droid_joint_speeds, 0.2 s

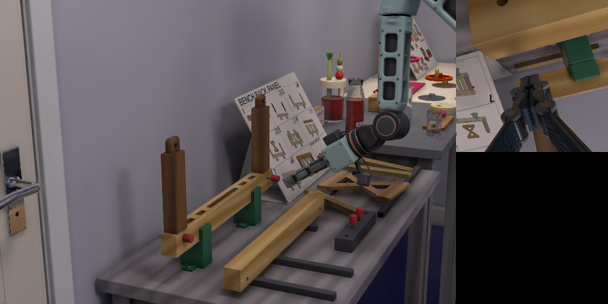R joints 30 52 11 136 -19 -60 -13, 539 -77 853, 83 6 -55, -7 100 0, 0. Torso joints 383. Base. Camera -190 1494 1419, 48 -83 -28, -87 -50 -2

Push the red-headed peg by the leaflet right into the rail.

[-0.03, 0.00, 0.02, -0.07, 0.03, 0.07, 0.02, 1.00, 0.000, 0.000, 0.000, 0.00]
